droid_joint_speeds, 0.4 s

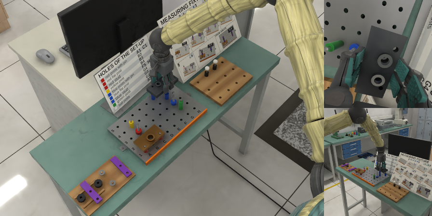R joints 130 50 7 89 -54 -46 -66, 716 -615 101, 1 0 -100, 95 -33 1, 58. Torso joints 766. Camera 274 266 1212, 28 -54 -79, -91 -42 -3

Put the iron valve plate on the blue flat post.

[-0.05, -0.02, 0.00, 0.00, 0.00, 0.05, 0.02, 0.57, 0.000]
